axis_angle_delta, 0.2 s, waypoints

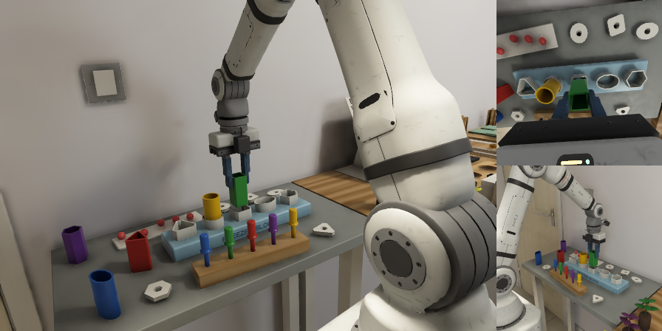R 541 -55 131, 0 1 -100, -9 -100 -1, 33. Base. Camera -94 346 409, 78 -54 -31, -58 -81 -6

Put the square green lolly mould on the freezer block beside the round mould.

position: 0.0 0.0 -0.2; gripper: 2.7
base: 0.0 0.0 0.0
